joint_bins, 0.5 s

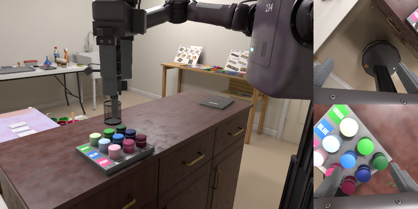R joints 99 23 -113 77 -72 12 129, 564 -134 139, 1 0 -100, 26 -97 0, 83. L joints -31 138 44 110 -76 38 146, 450 246 342, 0 0 -100, 0 -100 0, 110. Torso joints 844. Base. Camera 355 632 429, 7 -95 -32, -100 -8 3

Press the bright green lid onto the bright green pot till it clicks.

142 156 131 186 124 119 155 209 127 128 128 127 128 128 127 255 128 128 128 128
